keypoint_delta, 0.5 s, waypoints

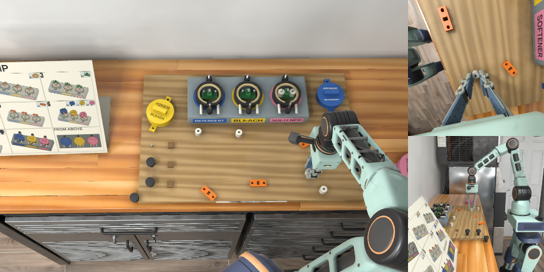R 313 1189 442, 0 100 0, -1 0 100, 18. Base. Camera 1239, 1 91 42, 100 -1 0

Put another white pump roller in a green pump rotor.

R489479517501500509501500492
